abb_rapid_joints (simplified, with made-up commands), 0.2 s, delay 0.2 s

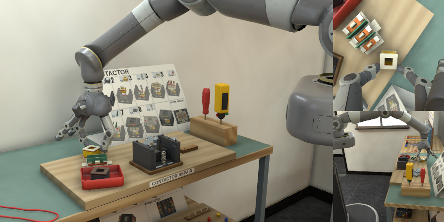R joints 20 73 21 55 -42 66 -16, 770 -129 913, 0 0 -100, 100 -2 0, 41, tips 0 -33 176, 30 125 157, 0 30 178, -30 125 157. Torso joints 913. Base. Camera 102 807 1321, 39 -88 -25, -91 -41 1
MoveAbsJ [20.0,72.5,20.9,55.0,-42.0,65.5,-15.9], v10, fine, tool0;
g_MoveTo 40.5;
Set_thumb [0.0,-33.4,176.2];
Set_index [30.3,124.8,156.8];
Set_middle [0.0,30.4,178.1];
Set_ring [-30.3,124.6,157.1];
Set_torso [912.6];
Set_base [0.0,0.0,0.0];

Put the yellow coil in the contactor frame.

g_MoveTo 21.5;
Set_thumb [0.0,-3.1,163.8];
Set_index [30.3,113.3,165.7];
Set_middle [0.0,-13.4,156.5];
Set_ring [-30.3,113.4,165.6];
